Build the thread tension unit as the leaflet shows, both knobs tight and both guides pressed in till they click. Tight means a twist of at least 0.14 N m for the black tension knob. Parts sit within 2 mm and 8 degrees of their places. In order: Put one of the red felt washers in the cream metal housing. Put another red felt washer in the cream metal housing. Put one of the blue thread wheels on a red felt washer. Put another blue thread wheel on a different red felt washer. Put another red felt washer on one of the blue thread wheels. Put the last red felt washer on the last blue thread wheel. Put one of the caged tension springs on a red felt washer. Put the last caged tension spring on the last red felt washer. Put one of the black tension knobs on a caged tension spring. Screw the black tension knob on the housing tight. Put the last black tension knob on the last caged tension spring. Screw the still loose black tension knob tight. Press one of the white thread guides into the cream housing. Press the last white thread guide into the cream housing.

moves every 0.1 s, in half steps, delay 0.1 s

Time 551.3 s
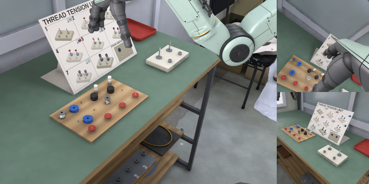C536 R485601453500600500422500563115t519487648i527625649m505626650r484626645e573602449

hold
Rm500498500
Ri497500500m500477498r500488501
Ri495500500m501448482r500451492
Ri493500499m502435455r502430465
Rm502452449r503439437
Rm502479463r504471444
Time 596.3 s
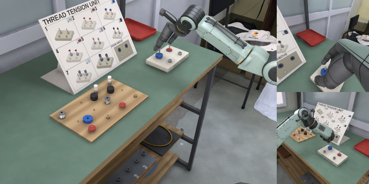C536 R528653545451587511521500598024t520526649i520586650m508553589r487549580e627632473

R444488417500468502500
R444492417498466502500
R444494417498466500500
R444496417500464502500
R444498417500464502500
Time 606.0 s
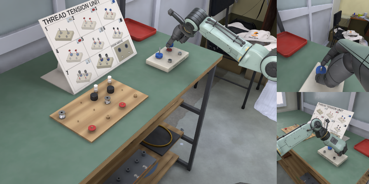C536 R547665573455586523546500589016t520532649i520580650m508553586r487549576e628632478

R500510500
R500510500
R500510500
R500510500
R500510500
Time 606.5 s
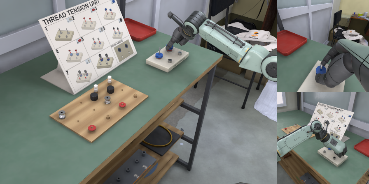C536 R547667573455586523546500589016t520532649i520580650m508553586r487549576e628632478

R500508500
R500504500
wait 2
Rt500501500i500499500
Rt501500500i500499500
Rt500499500i500501500
Rt500499500
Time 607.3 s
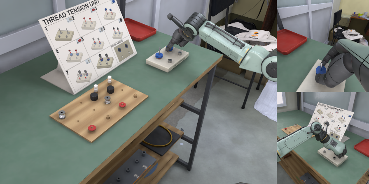C536 R547669573455586523546500589016t520531649i520581651m508553586r487549576e629632477

Rt500499500i500502500
Rt500498500
Rt500495500i499506500m500500501r500500501
Ri499505500m500500502r500500502
Ri499503500r500500503
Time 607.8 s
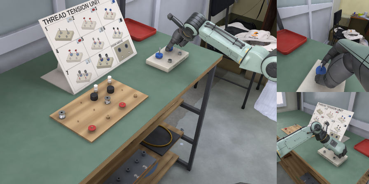C536 R547669573455586523546500589020t520529649i520583651m508553586r487549576e629632477

Rt500499500m500500502
Rm500500502
Ri500499499r500500501
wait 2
R500488500
R500470498
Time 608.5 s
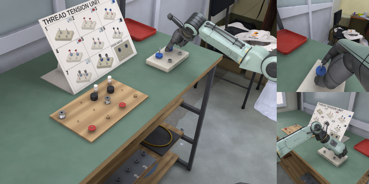C536 R547669573455586523546500589025t520525649i520586650m508553589r487549580e629632477

R496450489500496500500
R489436474498492500500
R478436451498490498500
R466450429500486498500
R459470413500482500500
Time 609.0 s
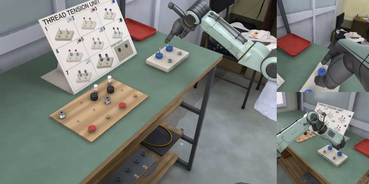C536 R543654565454587521541500591025t520526649i520586650m508553589r487549580e628632477

R458482405500480500500
R457490403498478500500
R457494403498476500500
R456496405498474500500
R454498404498474500500
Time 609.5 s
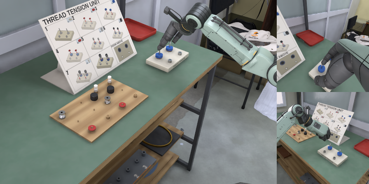C536 R532649538452587512522499598025t520526649i520586650m508553589r487549580e630633470

R455500402498474500500
R457502403500474500500
R456508405500474500500
R454514404498474500500
R454522404498474500500
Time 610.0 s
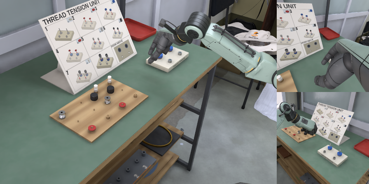C536 R520650511451587500498499600025t520526649i520586650m508553589r487549580e631634466

R456528407498476500500
R457532409498478500500
R457536409498480500500
R459538413498482500500
R462540418498484500500
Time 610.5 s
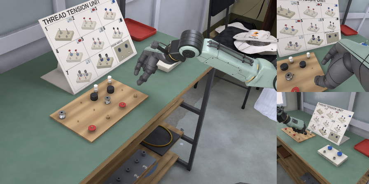C536 R508659485453588490478499598025t520526649i520586650m508553589r487549580e629633462

R470538432498486500500
R478536451
R489526472500496500500
R496512489
hold
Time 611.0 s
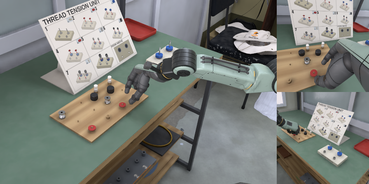C536 R502667471454588486470500595025t520526649i520586650m508553589r487549580e625633460

hold
R485514495t500502500
R469528490
R471532491t500503499i500498500m500500499r500500498
R485532495500500502500t500502500i500500501m500500501r500499500
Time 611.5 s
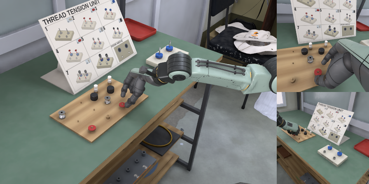C536 R497672469454588486470500595023t520527649i520586650m508553589r487549580e622632459

R494518499t499500500i500500501r500500501
Rt499502500i500498500m500500499r500500499
Rt499501500m499500500r500501500
Rt500502500i500495499m500500499
R500502500i500498500m500500501r500500501
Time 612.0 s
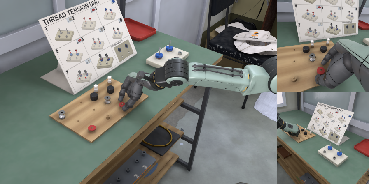C536 R496675469454587486470500595020t519529649i520584650m508553589r487549579e621632459

R500504500t500504500i500495500
Rt500504500
Rt500504500i501495500
Rt500504500i501495500
Rt500504500i501495500
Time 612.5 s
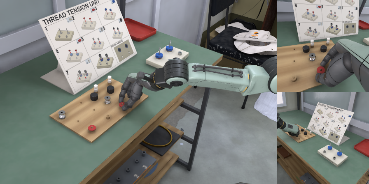C536 R496675469454587486470500595012t520534649i521578650m508553589r487549580e621632459

Rt499504500i500495500
R500502500t500501499i500498499
Rm500500498r500500498
hold
Rm500500497r500500498
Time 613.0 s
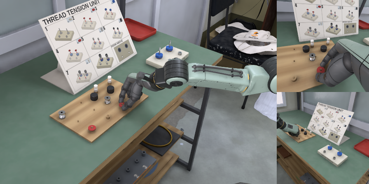C536 R496675469454587486470500595011t520534648i521575650m508553588r487549578e621632459

hold
R500498500
R500486500
R501472504
R509460520500502500500
R518456538500506500500
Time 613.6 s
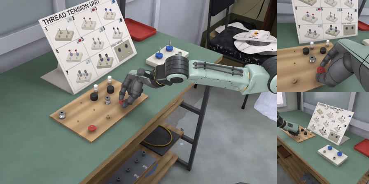C536 R496671470454587486470500595011t520534648i521575650m508553587r487549577e621632459

R528462560500510500500
R534472579500514500500
R539480586500518498500
R539484588500520500500
R541486589500522500500
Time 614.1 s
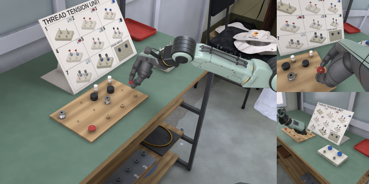C536 R505663490452587491482500598011t520534648i521575650m508553587r487549577e625633463

R541486589500522498500
R539486588502524498500
R539486588502524500500
R541486589502524500500
R541486589500524498500
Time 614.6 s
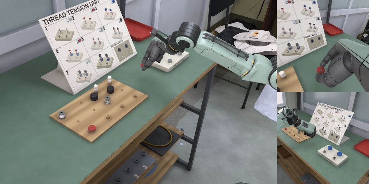C536 R516659515451587501504501600011t520534648i521575650m508553587r487549577e628633466

R539484588500524500500
R539484588502522500500
R539488588502520498500
R539490588502518498500
R534494579502516500500
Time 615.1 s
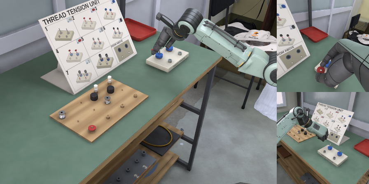C536 R527655540453588511524501597011t520534648i521575650m508553587r487549577e627633471

R530502568500512500500
R522514549500508500500
R513522527
R504516509502502498500
R502506502
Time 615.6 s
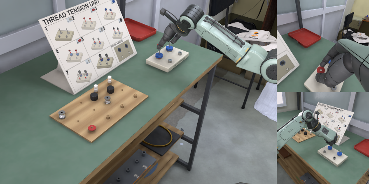C536 R534658554454588514531501595011t520534648i521575650m508553587r487549577e626632475

hold
hold
R500502500
R500504500
R500506500
R502508500
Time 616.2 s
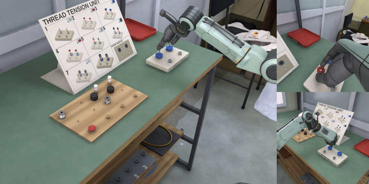C536 R534658555454588515532500595011t520534648i521575650m508553587r487549577e626632475

R502510500
R500510500
R500510500
R500510500
R500510500
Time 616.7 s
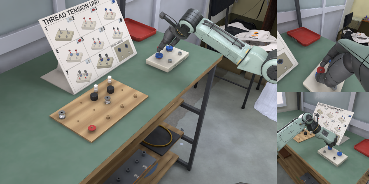C536 R534661555454588515532500595011t520534648i521575650m508553587r487549577e627632474

R500510500
R500510500
R500510500
R500510500
R500510500
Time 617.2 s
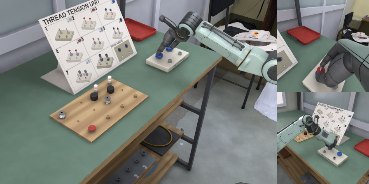C536 R534664555454588515532500595011t520534648i521575650m508553587r487549577e627632474

R500510500
R500510500
R500510500
R500510500
R500508500
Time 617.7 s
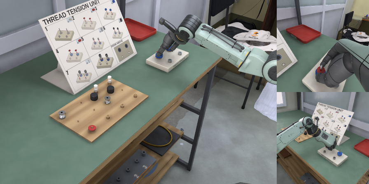C536 R534667555454588515532500595011t520534648i521575650m508553587r487549577e628633474

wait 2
Rt499501500i500499500r500500499
hold
Rt500499500i500501500r500500501
Rr500500501
Rt500498500i500502500
hold
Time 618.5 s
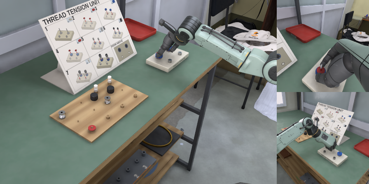C536 R534668555454588515532500595012t520533648i521576650m508553586r487549578e628633474

Rt500496500i499504500
Ri499504500
hold
Ri500502500m500500501
Rt500501500i500502500m500500502r500500501
Rr500500502
R500496500t499500500m500500502
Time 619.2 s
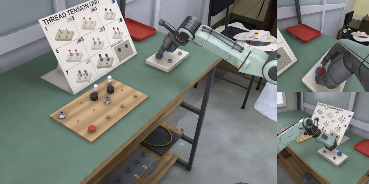C536 R534668555454588515532500595018t520529648i521581650m508553587r487549578e628633474

R500480500i499501500
R498460498
R494442489500496500500
R488430476500492500500
R476436451500490500500
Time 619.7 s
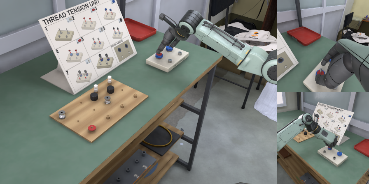C536 R533660554454588515531500595019t519530648i520583650m508553589r487549580e627632474

R464452429500488500500
R456474417500484500500
R453490410500482500500
R454500408498482500500
R455502409498482502500
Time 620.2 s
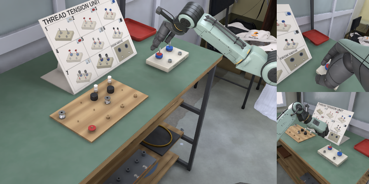C536 R524649534452587510518499598019t519530648i520583650m508553589r487549580e624632471

R455502411498480502500
R453504410500478500500
R453502410500476500500
R454502408498476502500
R453502410498478502500
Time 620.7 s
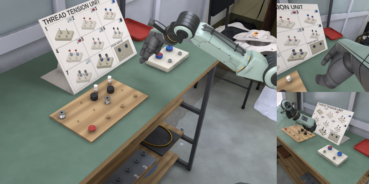C536 R511649508451587500499499600019t519530648i520583650m508553589r487549580e622632466

R453502410498478502500
R453506410500478502500
R453510410500478500500
R455516413498478500500
R455520413498478502500
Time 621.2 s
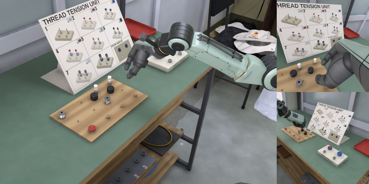C536 R498651483452587490479499598019t519530648i520583650m508553589r487549580e617631461

R457526413500480502500
R456526415500482502500
R456530415498482502500
R456532415498484502500
R459534422500486500500
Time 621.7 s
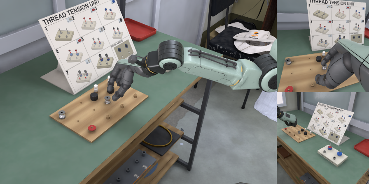C536 R486658458454587481461500592019t519530648i520583650m508553589r487549580e611628456

R464534430500488500500
R473532446498492502500
R482528464498496502500
R491516484500498500500
hold
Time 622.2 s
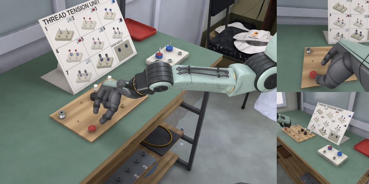C536 R477667440456587477453500588019t519530648i520583650m508553589r487549580e603624450

R502500500
hold
R498504500
R485516493
R474528487
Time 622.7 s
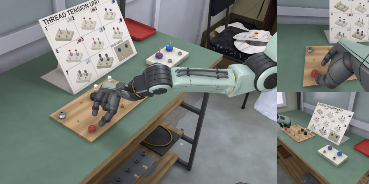C536 R477668439456587477453500588019t519530648i520583650m508553589r487549580e603624450

R478532488
R489532494
R496518497
hold
hold
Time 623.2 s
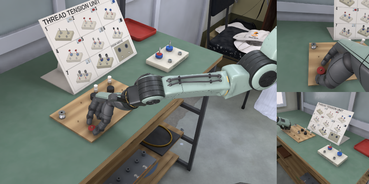C536 R472675437456587477453500588019t519530648i520583650m508553589r487549580e598621448

hold
R500502502t500501500i500499500
Rt500504500i500496500
hold
R500500500i500496500
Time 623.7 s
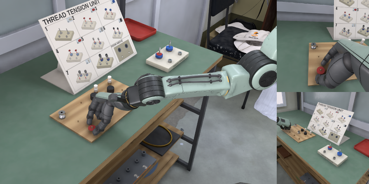C536 R472675437456587477453500588017t519531648i520582650m508553589r487549580e598621448

Rt500503500i500496500
Ri500496500
Rt500503500i500496500
Rt500503500i501495500
Rt500501500i500499500
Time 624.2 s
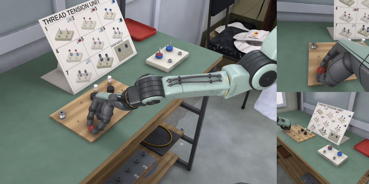C536 R472675437456587477453500588011t519535648i521576650m508553589r487549580e598621448

Rm500500499r500500499
Rm500500498r500500498
R500498500t500502499i500497499m500500497
R500486500t500502500r500500498
R501470504
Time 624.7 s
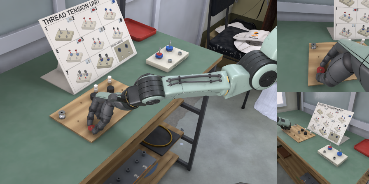C536 R472675437456587477453500588010t519535648i521575650m508553587r487549578e598621448

R511456518500502500500
R522446536500506500500
R532448557500510500500
R543456575500512500500
R548464584500514500500
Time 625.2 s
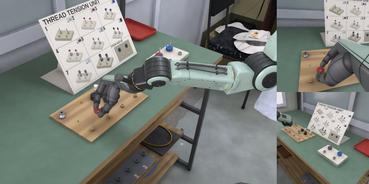C536 R478662447455587479458500591010t519535649i521575650m508553586r487549577e603624451

R550470586500516500500
R549474588500518500500
R549476588500520500500
R551480588500522500500
R551482590500522500500
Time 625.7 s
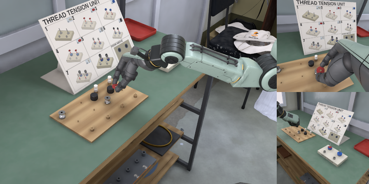C536 R491654471451586486473500596010t519535649i521575650m508553586r487549577e613629458

R551484590500522498500
R551486590502522498500
R549490590502522500500
R551492588500524500500
R551494590500524498500
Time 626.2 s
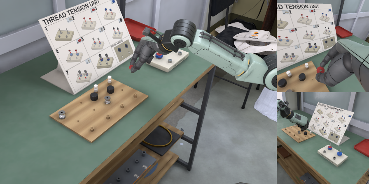C536 R505650497449586496493500600010t519535649i521575650m508553586r487549577e620632463

R551496590502524498500
R551500590502524500500
R551500590500524500500
R551502590500522498500
R549504590502522498500
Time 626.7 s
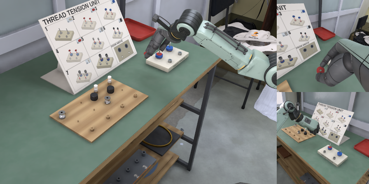C536 R520649522450586507515501599010t519535649i521575650m508553586r487549577e625632468

R549504590502522500500
R551504590500520500500
R551506588500520498500
R549506590502520498500
R549508590502518500500
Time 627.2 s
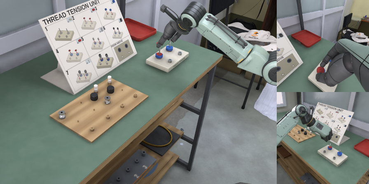C536 R533651548453587516534501594010t519535649i521575650m508553586r487549577e626632472

R549510588502514500500
R545516579502512498500
R539520568502510498500
R528526548500508500500
R515526529
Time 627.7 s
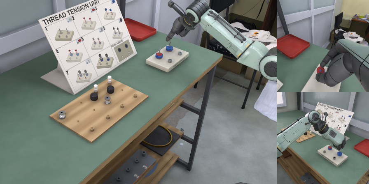C536 R546655570455587522544500590010t519535649i521575650m508553586r487549577e627632478

R506516511502502500500
hold
hold
hold
R500500502
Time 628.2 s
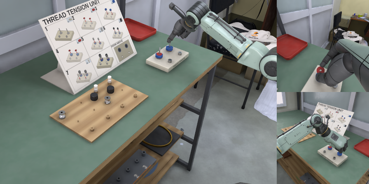C536 R547658572455586523546500589010t519535649i521575650m508553586r487549577e627632479

R500502502
R502504502
R502508500
R500510500
R500510500
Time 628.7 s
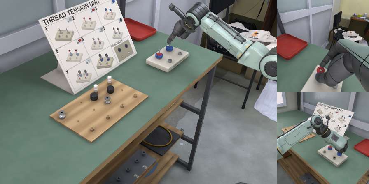C536 R547659573455586523546500589010t519535649i521575650m508553586r487549577e628632479

R500510500
R500512500
R500510500
R500510498
R500510498
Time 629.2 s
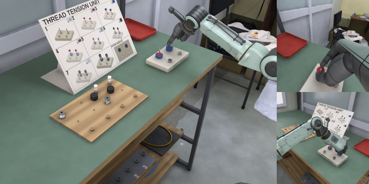C536 R547662573455586523546500589010t519535649i521575650m508553586r487549577e628632478

R500510500
R500510500
R500512500
R500510500
R500510500
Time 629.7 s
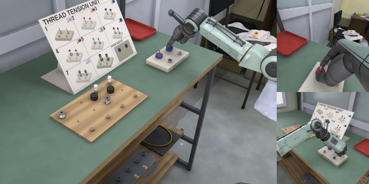C536 R547665573455586523546500589010t519535649i521575650m508553586r487549577e628632478

R500510500
R500510500
R500510500
hold
hold
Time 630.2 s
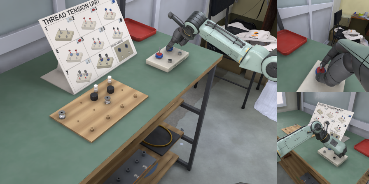C536 R547668573455586523546500589010t519535649i521575650m508553586r487549577e629632478

Ri500499500
Rt500501500
Rt500499500i500501500
hold
Rt500499500i500502500
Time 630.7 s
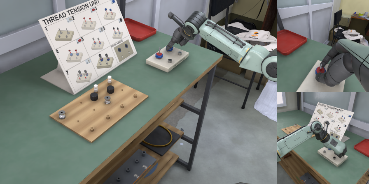C536 R547668573455586523546500589011t520534649i521575650m508553586r487549577e629632478

Rt500498500
Rt500496500i499504500
Rt500494500i499508500m500500501r500500501
Ri499509500m500500502r500500502
Rt500499500i499506500
